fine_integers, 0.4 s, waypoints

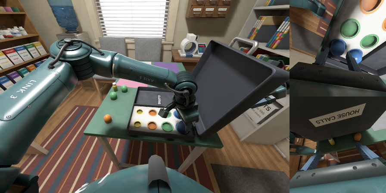R 479 -358 138, 1 77 -63, 100 -1 0, 110. L 381 -136 63, 7 -26 -96, 96 29 0, 55. Base. Head 6 40. Camera 114 8 420, 76 7 -65, 10 -100 0
47926,-35772,13793,-17032,-16838,-8053,11000,38051,-13566,6255,17414,23397,-2416,5508,0,0,0,981,7014

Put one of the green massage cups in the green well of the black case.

47924,-35764,13796,-17033,-16840,-8051,11000,40043,-8850,9853,16132,24265,-2146,6208,-20,11,0,979,7024
